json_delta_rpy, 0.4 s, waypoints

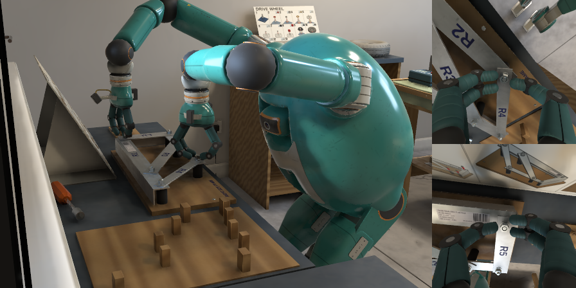R 519 -202 59, 0 0 -100, 16 -99 0, 17, tips 0 -18 129, 12 16 130, -12 16 131. L 388 46 57, 0 0 -100, -69 72 0, 17, tips 0 17 130, 12 -17 131, -12 -16 130. Base. Camera 830 1262 504, -36 -88 -30, -93 37 1

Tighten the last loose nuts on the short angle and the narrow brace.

{"right": {"position": {"x": -3.0, "y": 3.3, "z": 0.0}, "rotation": {"roll": -0.1, "pitch": 0.0, "yaw": 50.8}, "grip": 0.14, "thumb": {"thumb_x": 0.0, "thumb_y": -0.6, "thumb_z": 0.9}, "index": {"index_x": 0.0, "index_y": 0.2, "index_z": 0.1}, "middle": {"middle_x": 0.0, "middle_y": -0.1, "middle_z": 0.1}}, "left": {"position": {"x": -3.7, "y": 1.5, "z": 0.0}, "rotation": {"roll": 0.0, "pitch": 0.0, "yaw": 50.1}, "thumb": {"thumb_x": 0.0, "thumb_y": -0.5, "thumb_z": -0.1}, "index": {"index_x": 0.0, "index_y": 0.2, "index_z": 0.0}, "middle": {"middle_x": 0.0, "middle_y": -0.3, "middle_z": 0.1}}, "base": {"forward": -0.1, "left": -0.2, "turn_left": 0.0}}
